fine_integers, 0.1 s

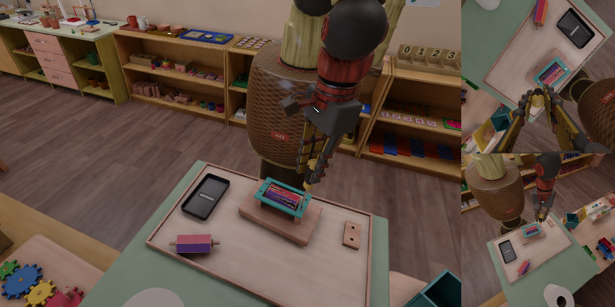R 428 139 932, 0 -1 -100, -71 -71 1, 24. Camera 853 170 1312, -67 -36 -65, -47 88 0
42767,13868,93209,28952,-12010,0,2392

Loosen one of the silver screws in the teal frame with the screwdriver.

42687,14105,93047,31116,-3698,16,1517
